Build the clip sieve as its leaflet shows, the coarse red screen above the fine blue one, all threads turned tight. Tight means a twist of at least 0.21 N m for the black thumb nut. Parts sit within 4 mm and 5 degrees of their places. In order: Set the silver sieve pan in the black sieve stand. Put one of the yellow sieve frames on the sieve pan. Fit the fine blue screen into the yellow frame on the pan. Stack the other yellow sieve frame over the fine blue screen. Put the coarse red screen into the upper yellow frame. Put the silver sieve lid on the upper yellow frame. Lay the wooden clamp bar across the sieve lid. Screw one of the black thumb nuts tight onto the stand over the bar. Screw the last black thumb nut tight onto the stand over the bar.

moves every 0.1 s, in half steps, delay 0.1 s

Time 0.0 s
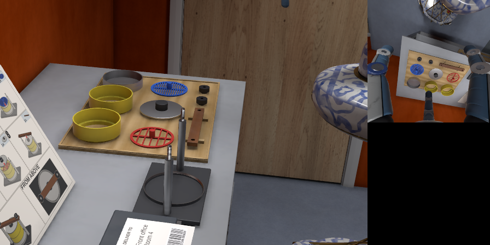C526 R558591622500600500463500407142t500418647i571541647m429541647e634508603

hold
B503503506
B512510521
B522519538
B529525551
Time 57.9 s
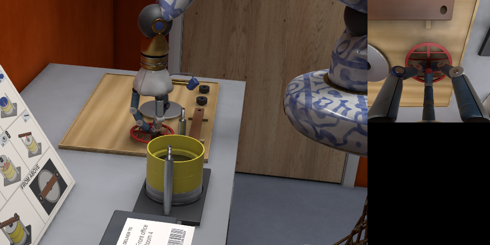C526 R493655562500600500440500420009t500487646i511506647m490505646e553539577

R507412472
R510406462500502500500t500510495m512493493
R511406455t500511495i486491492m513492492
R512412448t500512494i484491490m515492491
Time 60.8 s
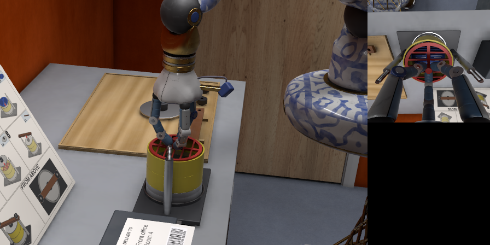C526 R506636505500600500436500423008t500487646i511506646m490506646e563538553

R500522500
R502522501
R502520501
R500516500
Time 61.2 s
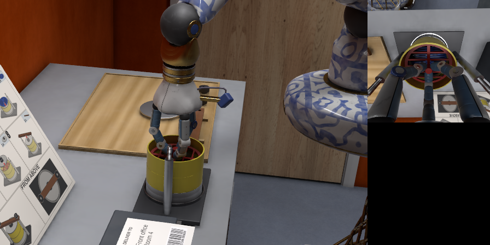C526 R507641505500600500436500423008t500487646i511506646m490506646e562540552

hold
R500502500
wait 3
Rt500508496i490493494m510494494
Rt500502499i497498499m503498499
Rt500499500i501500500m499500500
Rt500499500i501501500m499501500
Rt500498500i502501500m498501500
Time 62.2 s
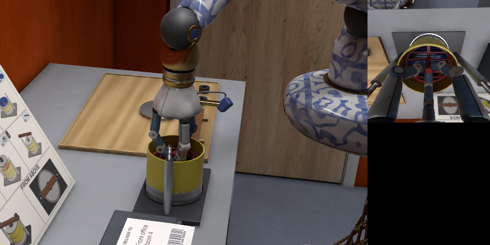C526 R506642505500600500436500423012t500485646i512507647m489506647e562541551

Rt500498500m498501500
Rt500493500i506504500m493504500
Rt500494500i505503500
Rt500496500m495503500
hold
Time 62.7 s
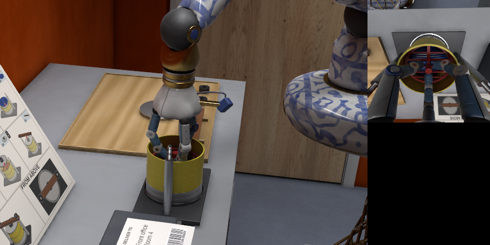C526 R506643505500600500436500423024t500479646i517510647m483509647e562541551

R500496500
R499484502
R499466502
R500442500
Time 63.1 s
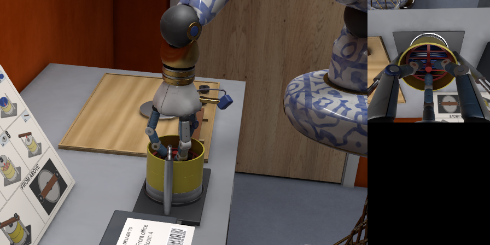C526 R506640505500600500436500423026t500479646i518510647m482510647e562540552

R499422504t500496500i503502500m497502500
R499414520t500491500i508505500m492505500
R496424543t500491500i508505500m492505500
R494456575
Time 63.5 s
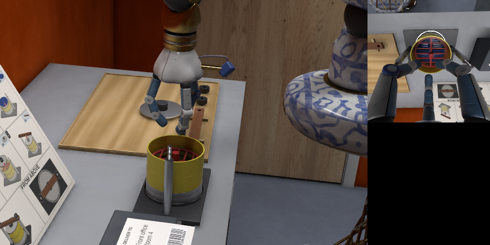C526 R506623508500600500436500423036t500473647i522513647m478513647e566534555

R490486598
R490500605
R490508605
R488516604501498498500
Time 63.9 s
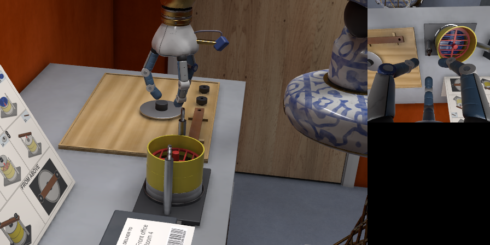C526 R504620529500600499436499423045t500469646i526515647m474515647e569527566

R488522604e504488534
R491530601
R492534596
R490538598
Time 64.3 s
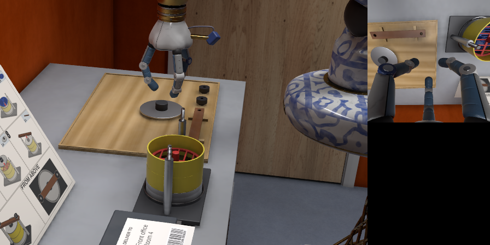C526 R502626552500600499437500422045t500469646i526515647m473515647e570524575

R490540598
R490542598
R490540595
R490540595
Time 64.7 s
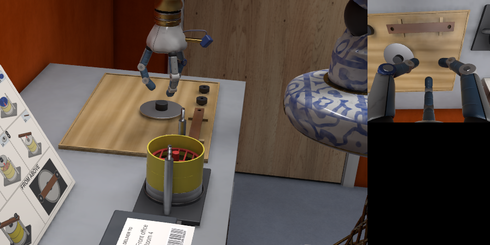C526 R500635574500600500437500422045t500469646i526515647m473515647e566525583

R490540595500498500500
R491538588
R494532575
R497522552
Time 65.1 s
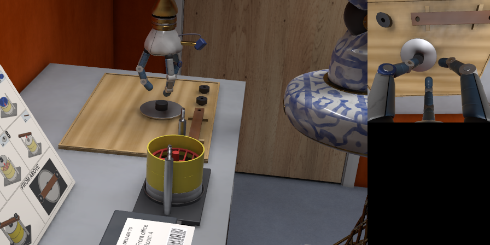C526 R498644594501600499438500422045t500469646i526515647m473515647e561529592

R496510530
R497504513
hold
hold
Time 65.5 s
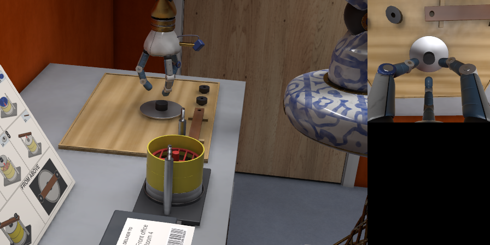C526 R497646600501600499438500422045t500469646i526515647m473515647e559531596

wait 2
R501510498
R501522498500500503500
R501538498
R501546498
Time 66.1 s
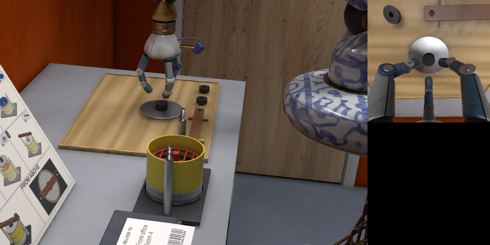C526 R498649599500600500438500422045t500469646i526515647m473515647e559532595

R501542498
R500528500
R502514501
hold
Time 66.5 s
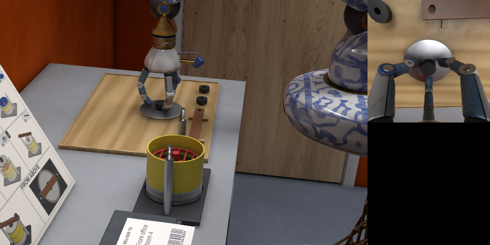C526 R498657599500600500438500422045t500469646i526515647m473515647e555536596

hold
Rt500503500i497498500m503498500
Rt500508500i492495500m508496500
Rt500512500i490494500m511494500
Rt500502500i497498499m503498499
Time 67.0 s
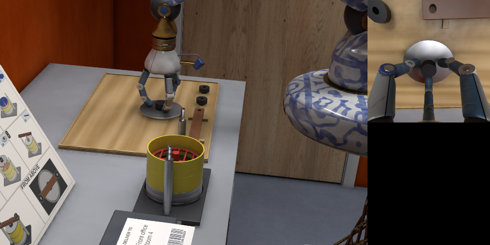C526 R498658599499600500438499422040t500472646i524514647m476514647e554536596

Rt500505498i492495497m508495497
Rt500508496i489493494m510494494
Ri488493494m511494494
hold
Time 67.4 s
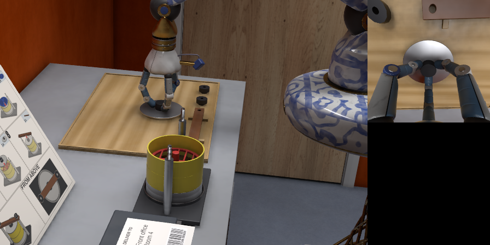C526 R498658599499600500438499422027t500478646i519510646m482510646e554536596

Rt500508497
Rt500509497i489494495m510494496
hold
R500496500t500509496i488493494m511494495
R500486500m512494494
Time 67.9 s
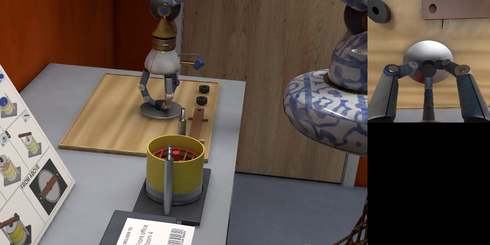C526 R498658599499600500438499422027t500478646i518511646m482510646e554536596

R501472496t500509496
R502450478
R506434458
R508430437
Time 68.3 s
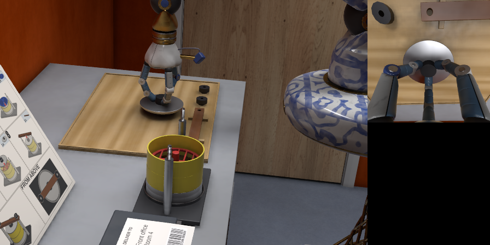C526 R498652597499600500438499422026t500478646i518511646m482510646e557533595

R509434419
R506438413
R508438411
R508438414
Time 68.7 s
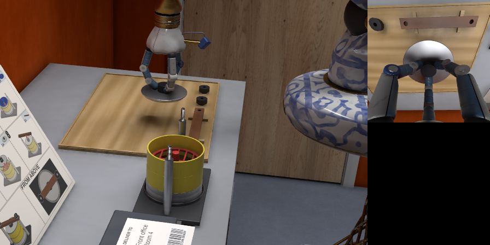C526 R499637581499600500438499422026t500478646i518511646m482510645e565526587

R509438412
R509444409
R510450405
R510462402
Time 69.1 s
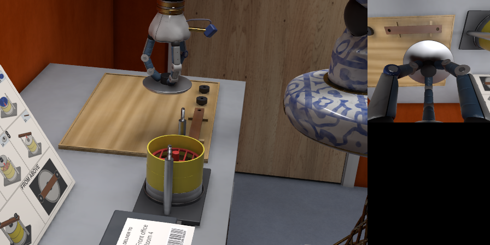C526 R501624561499600500438499422026t500478646i518511646m482510645e571522580

R509472397
R510484395
R511492394
R510496395500500500500
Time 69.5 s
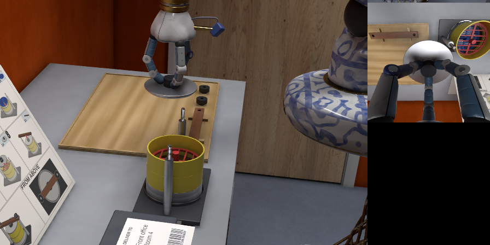C526 R503617538499600500438500422026t500478646i518511646m482510645e571523572

R510498395
R511500401
R509500412
R506500438
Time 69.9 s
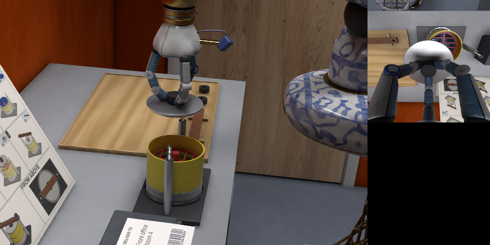C526 R506617515500600501438500422026t500478646i518511646m482510645e568529561

R505500463
R501498483
hold
hold
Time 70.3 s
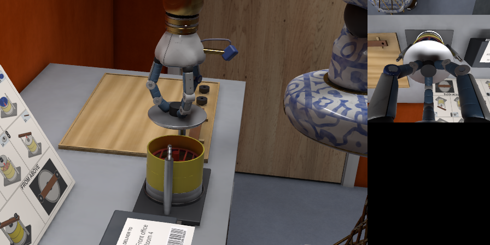C526 R507617505500600501438500422026t500478646i518511646m482510645e567533556

hold
hold
R500508500e502502494
R502520501e501504493
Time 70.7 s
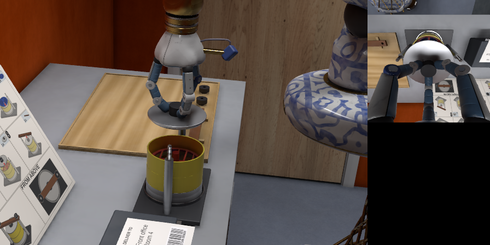C526 R506617505499600500438500422026t500478646i518511646m482510645e567533556

R503538500498500499500e495508493
R502552501
R500552500
R500544500
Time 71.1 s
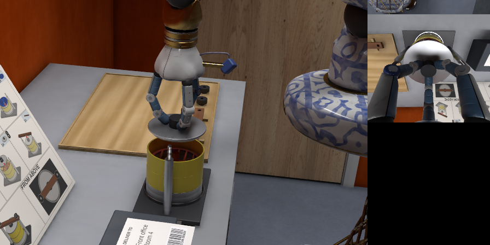C526 R507625505500600500438500422026t500478646i518511646m482510645e566535554

R500532500
R500522503
R502514501
R502512501
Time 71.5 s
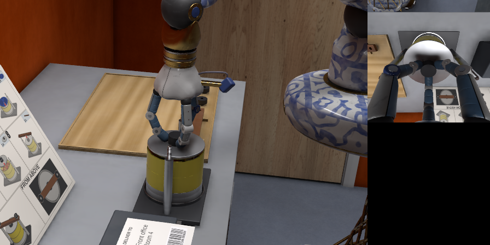C526 R507633505500600500438500422026t500478646i518511646m482510645e564537553

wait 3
R500500500t500507497i491494495m509495496
Rt500502499i497498499m503498499
Rt500499500i501500500m499500500
Rt500499500i501501500m499501500
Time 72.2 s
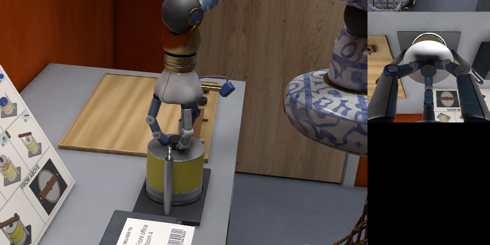C526 R507635505500600500438500422028t500477646i519511646m481510646e564538553

Rt500498500i501501500m498501500
Rt500498500i502501500m498501500
Rt500496500i503502500m497502500
Rt500497500i504502500m497502500
Rm497502500
Rt500499500
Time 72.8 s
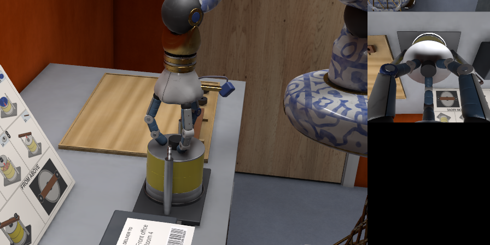C526 R507635505500600500438500422037t500473646i523513646m478513646e564538553

R500498500t500499500i502501500m498501500
R500486500m498501501
R500470500t500496501i503502501m496502501
R500444503500502500500t500493500i506503500m494504500
R501428511500504500500i505503500m495503500
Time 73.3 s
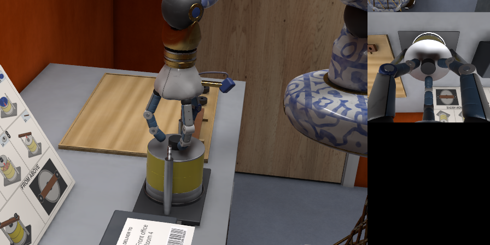C526 R507632505500600500438500422042t500471646i525514646m475514646e565537553

R508442548500516500500t500496500
R513470585501530498500
R517488603501536498500
R517498606501536498500
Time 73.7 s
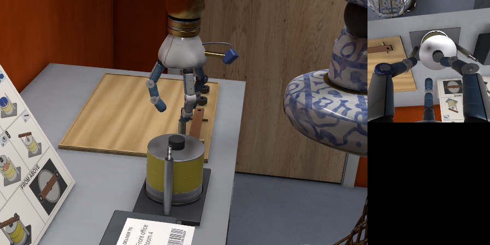C526 R508620515500600500428499430053t500465646i530517646m470517646e570528560

R517500606501536498500
R515500605501538498500
R516504601501538498500
R514512597500536500500
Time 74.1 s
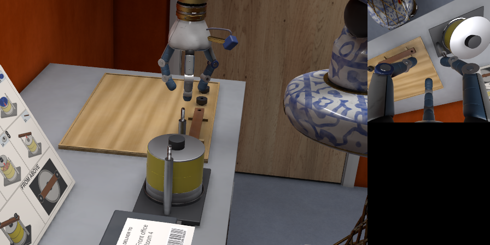C526 R512620539500600499412500453054t500465647i530517646m470517646e578520570

R514526588500536500500
R512540577501536498500
R510554567501538498500
R509566559501538498500
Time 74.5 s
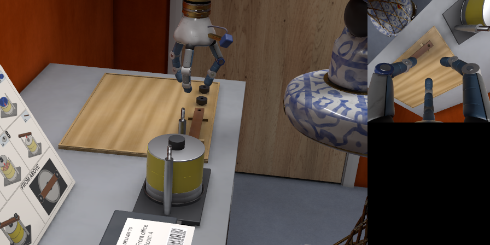C526 R515626558500600499402500480054t500465647i530517646m470517646e580517576

R508574548502534501500
R506574533502530501500
R505556522500522500500
R501534514500512500500
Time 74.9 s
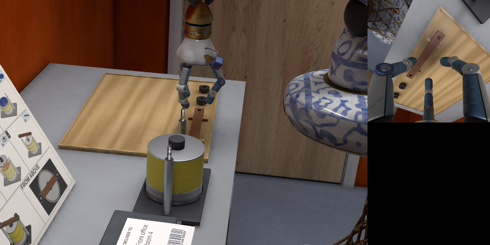C526 R517642569500600500400500506054t500465647i530517646m470517646e574521576

R501516506
R502504501500502500500
hold
hold
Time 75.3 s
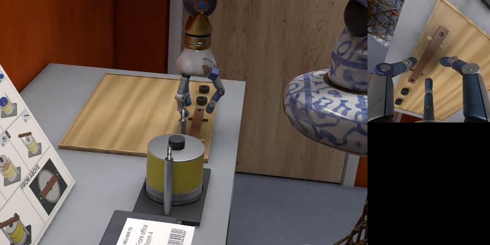C526 R517646571500600500401500512054t500465647i530517646m470517646e571523576

R500512500
R500526500
R499542502
R500552503502500501500
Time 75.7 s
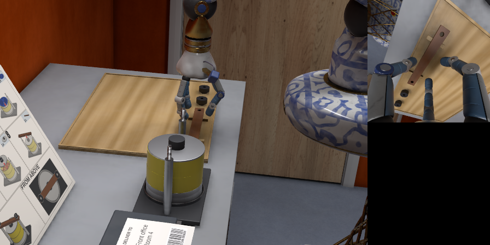C526 R517649571500600500401500513054t500465647i530517646m470517646e569524576

R500544503
R500530500
R500514500
R500504500
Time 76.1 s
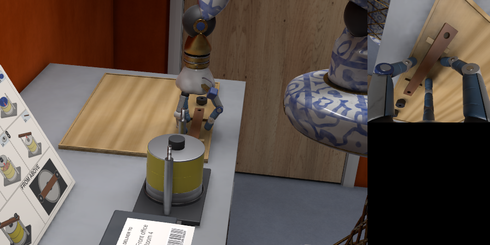C526 R517658571500600501401500512054t500465647i530517646m470517646e563529575

hold
Rt500503500i498499500m502499500
Rt500508500i493496500m507496500
Rt500512500i490494500m510494500
Rt500512500i490494500m510494500
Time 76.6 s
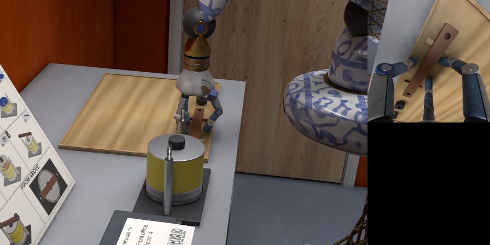C526 R517659571500600500401500512049t500468647i529516646m472516646e563529575

Ri493496500
Rt500503498i496498498m503498498
Rt500505497i494495496m506495496
hold
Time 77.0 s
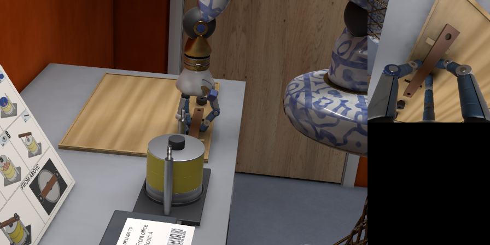C526 R517659571500600500401500512032t500476647i520513647m480513647e563529575

Rt500508498i495495498m506495498
Rt500509497m504495499
Ri497495499
Rt500508497i495496498m505496498
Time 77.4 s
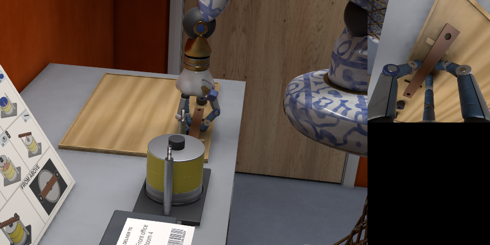C526 R517659571500600500401500513028t500476647i518512645m483511645e563529575

hold
R500498500
R500488500
R500472500
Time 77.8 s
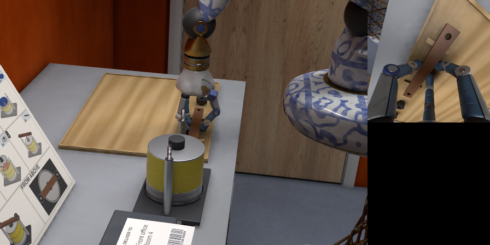C526 R517659571500600500401500513027t500476647i516512645m484512645e563529575

R500446500
R500422497
R497406487
R495402475
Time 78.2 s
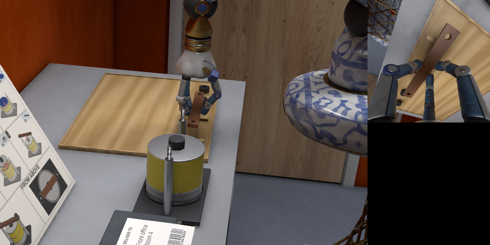C526 R517645571499600500401499512026t500476647i516512645m484512645e570523576

R488408454
R482422436500500497500
R479436421
R478450410
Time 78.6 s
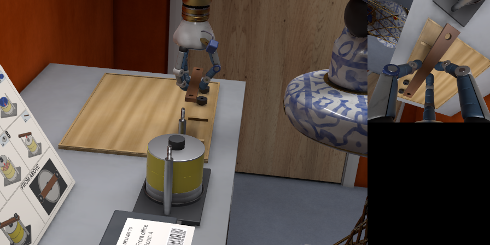C526 R514626559500600500401500512026t500476647i516512645m484512645e580518575

R476472403
R474488399500502497500
R475496397
R475500397
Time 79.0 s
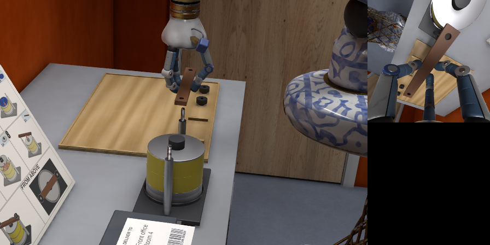C526 R509620538502600501401502513026t500476647i516512645m485512645e576522567

R475500397
R475500397
R476500406497502500500
R480500417
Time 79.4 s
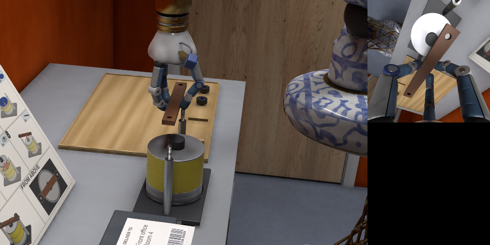C526 R503620515502600501401502513026t500476647i516512645m485512645e569531556

R485500442
R491500464
R495500483
hold
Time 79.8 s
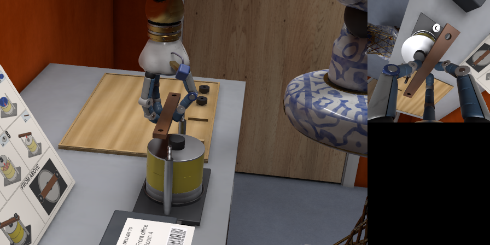C526 R500620503502600500401502514026t500476647i516512645m485512645e565540549

hold
hold
hold
R503500500501500498500
R508502499500500497500
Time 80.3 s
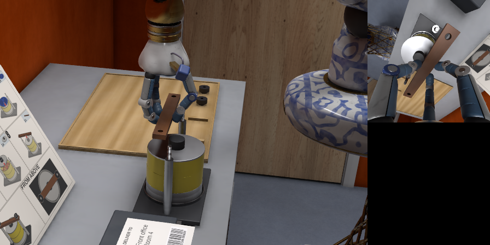C526 R500620503502600500401502514026t500476647i516512645m485512645e565540549

R511504499500500497500
R510504500500500497500
R511504499500500497500
R511504499500500497500
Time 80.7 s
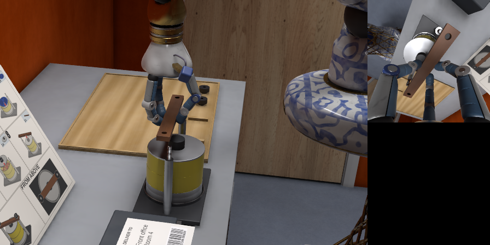C526 R502621503504600500401504514026t500476647i516512645m485512645e565540548

R510504500500500497500
R508504499500502497500
R506506499e505500494
R503508500
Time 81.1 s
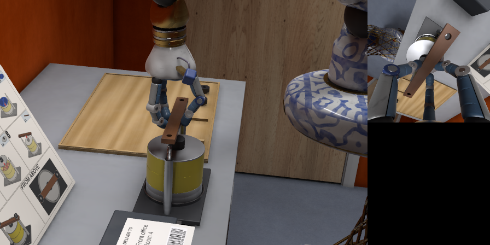C526 R504622503506600499401506515026t500476647i516512645m485512645e565539549

R502510501
R500512500
R500510500
R500508500
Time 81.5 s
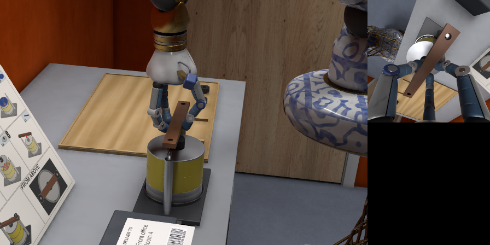C526 R505625503506600499401506515026t500476647i516512645m485512645e565540548

R502506501
hold
hold
hold
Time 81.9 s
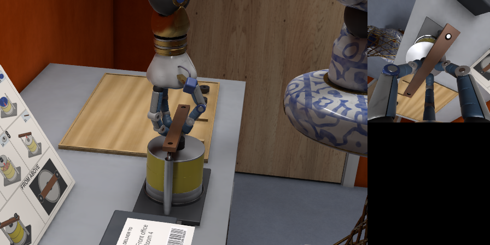C526 R505626503506600499401506515026t500476647i516512645m485512645e565540547

R499504502
R499510502
R500516500
R500518500
R500516500
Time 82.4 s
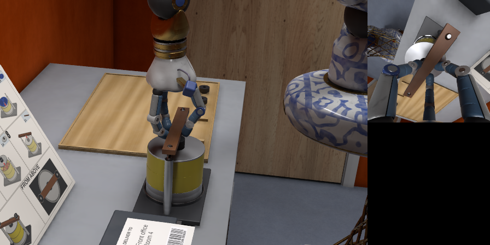C526 R505628503506600499401506515026t500476647i516512645m485512645e565541547

R500512500499498502500t500505498i498497498m502496498
Rt500502500i499499500m501499500
Rt500499500i501500500m499500500
Rt500499500i502501501m498501501
